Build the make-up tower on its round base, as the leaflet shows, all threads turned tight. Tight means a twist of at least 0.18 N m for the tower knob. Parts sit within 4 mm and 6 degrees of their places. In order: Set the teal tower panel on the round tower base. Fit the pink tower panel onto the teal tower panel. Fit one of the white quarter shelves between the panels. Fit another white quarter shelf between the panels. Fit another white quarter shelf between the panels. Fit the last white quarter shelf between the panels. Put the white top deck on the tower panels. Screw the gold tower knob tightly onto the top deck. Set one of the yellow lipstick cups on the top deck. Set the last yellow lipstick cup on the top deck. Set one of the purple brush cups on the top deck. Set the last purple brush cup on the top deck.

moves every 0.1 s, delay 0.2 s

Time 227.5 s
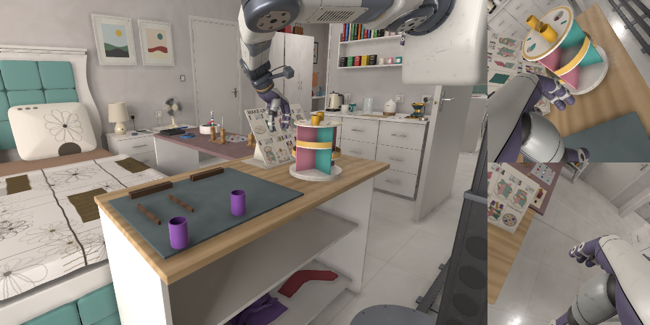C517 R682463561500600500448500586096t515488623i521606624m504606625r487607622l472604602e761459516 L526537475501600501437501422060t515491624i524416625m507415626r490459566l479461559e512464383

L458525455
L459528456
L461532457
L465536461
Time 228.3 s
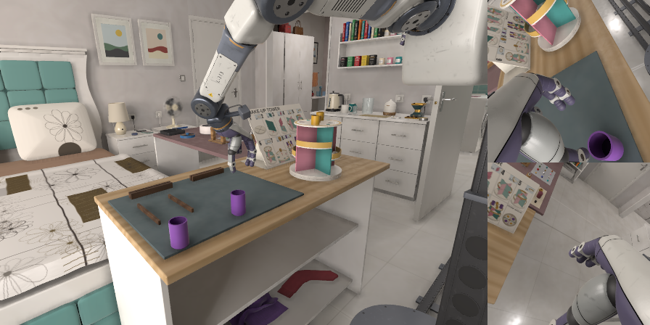C517 R682463561500600500448500586096t515488623i521606624m504606625r487607622l472604602e761459516 L496561442500600500438500422060t515491624i524416625m507415626r490459566l479461559e516461375

L498516497
L500506499
hold
hold
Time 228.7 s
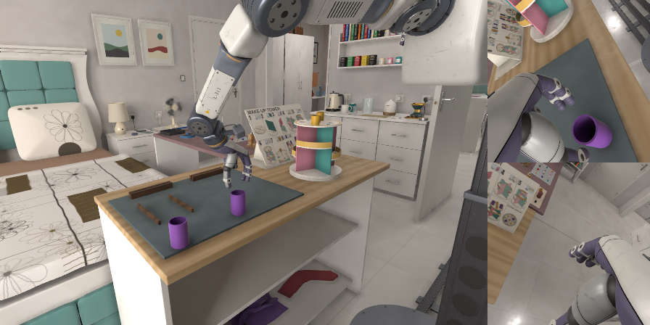C517 R682463561500600500448500586096t515488623i521606624m504606625r487607622l472604602e761459516 L494570440500600500437500422060t515491624i524416625m507415626r490459566l479461559e514465379

hold
hold
L500507501
L500514501
L500521501
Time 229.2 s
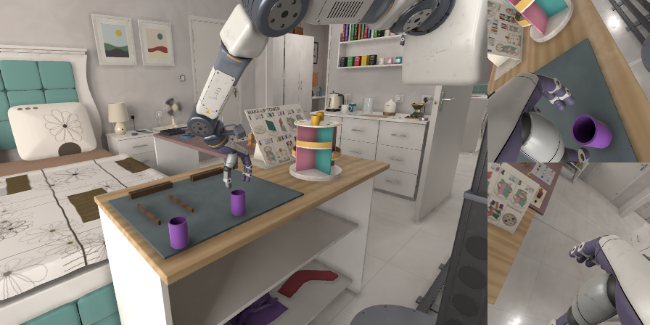C517 R682463561500600500448500586096t515488623i521606624m504606625r487607622l472604602e761459516 L494570440500600500437500422060t515491624i524416625m507415626r490459566l479461559e514465379

L499523500e493510516
L500522500e495509514
L499516501
L501511499
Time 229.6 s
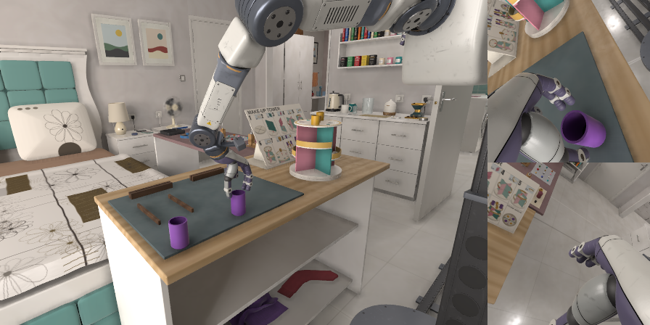C517 R682463561500600500448500586096t515488623i521606624m504606625r487607622l472604602e761459516 L494578440500600500437500422060t515491624i524416625m507415626r490459566l479461559e512469383

L500505499
L501503500
hold
hold
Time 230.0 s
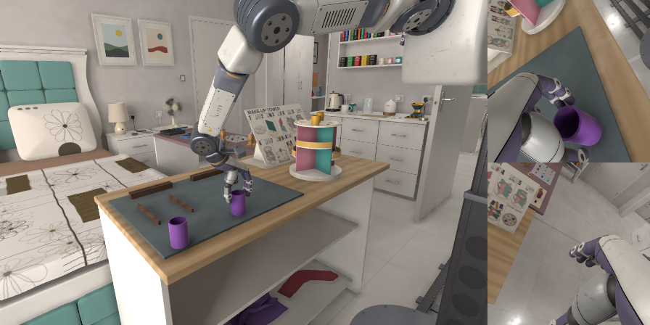C517 R682463561500600500448500586096t515488623i521606624m504606625r487607622l472604602e761459516 L494582440500600500437500422060t515491624i524416625m507415626r490459566l479461559e511471386

Lt500493500i499506500m500506500
Lt500487500i499512500m500512500
Lt500488500i500512500m500512500
Lt500489500i500511500m500512500
Lt500501500i500501500m500501500
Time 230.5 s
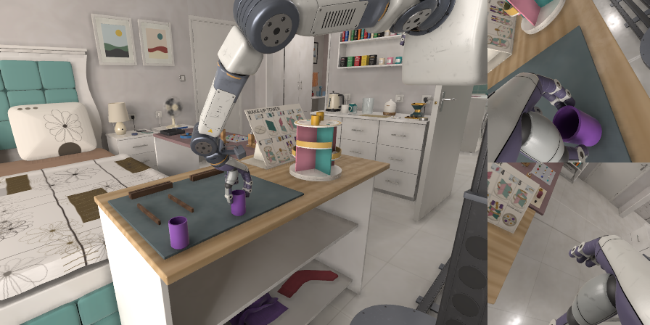C517 R682463561500600500448500586096t515488623i521606624m504606625r487607622l472604602e761459516 L494582440500600500437500422048t515485624i523422626m507421626r490459566l479461559e511471387

Lt501494499i499503499m500502499l500500499
Lt502486497i499505498m499505497r500500497l500500497
Lt502481496i499508498m499507497
L500499500t501483496r500500497l501500497
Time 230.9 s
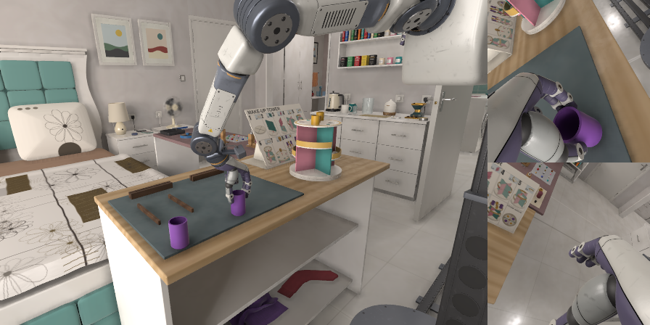C517 R682463561500600500448500586096t515488623i521606624m504606625r487607622l472604602e761459516 L494582440500600500437500422041t515483625i524427626m507426626r490459566l479461559e511471387

L500498500t501482496i499510498m500509498r500500497l501499498
L500496500l501499498
L500493500t501488498i499508499m500507499r500500497l500500498
L500491500l500500498
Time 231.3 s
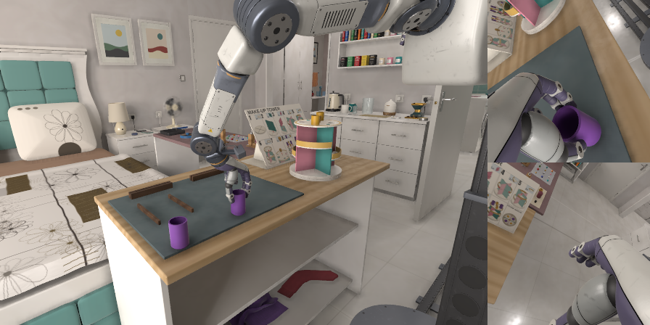C517 R682463561500600500448500586096t515488623i521606624m504606625r487607622l472604602e761459516 L494582440500600500437500422038t515480624i524427625m506426625r490460562l479460556e511471386

L500490500m500507498r500499497l500500498
L500490500l500499498
L500493500
Lt500487498r500499498l500499499
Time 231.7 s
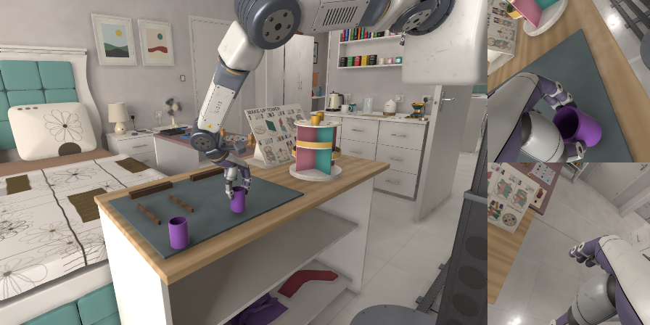C517 R682463561500600500448500586096t515488623i521606624m504606625r487607622l472604602e761459516 L494579440500600500437500422039t515481624i523427626m506427626r490459559l479460553e512469385

hold
hold
L501489501500498500500
L503477504500497500500
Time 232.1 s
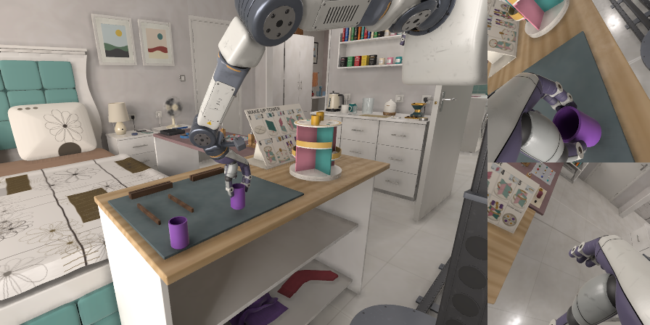C517 R682463561500600500448500586096t515488623i521606624m504606625r487607622l472604602e761459516 L494577440500600500437500422039t514481624i523428626m506427625r490458556l478459551e512469384

L507464510500495500500
L512458518500494500500
L519455529500492500500
L524456538500491499500t502486497r499499500
